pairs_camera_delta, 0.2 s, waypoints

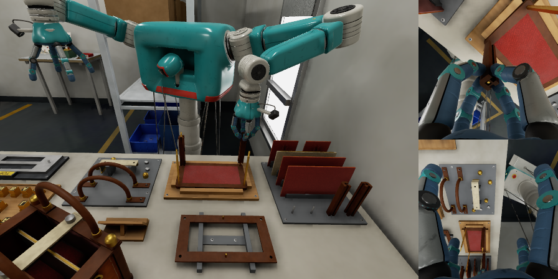R -424 -195 568, -2 85 52, 71 -36 61, 126, tips 0 -73 123, 72 0 123, 0 72 123, -72 0 123. L 116 -13 649, -2 84 54, 2 54 -84, 11, tips 0 12 123, 13 0 123, 0 -12 123, -12 0 123. Base. Camera 1306, 3 -85 -53

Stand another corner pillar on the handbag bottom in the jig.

R: position x=+0 y=+0 z=+0 thumb thumb_x=+0 thumb_y=+0 thumb_z=+0 index index_x=+0 index_y=+0 index_z=+0 middle middle_x=+0 middle_y=+0 middle_z=+0 ring ring_x=+0 ring_y=+0 ring_z=+0 | L: position x=+0 y=+11 z=+7 rotation rx=-0.1 ry=+0.0 rz=+0.0 grip=-11 thumb thumb_x=+0 thumb_y=-15 thumb_z=-9 index index_x=-23 index_y=-3 index_z=-15 middle middle_x=+1 middle_y=+25 middle_z=-16 ring ring_x=+23 ring_y=-3 ring_z=-15 | base forward=+0 left=+0 turn_left=+0.0
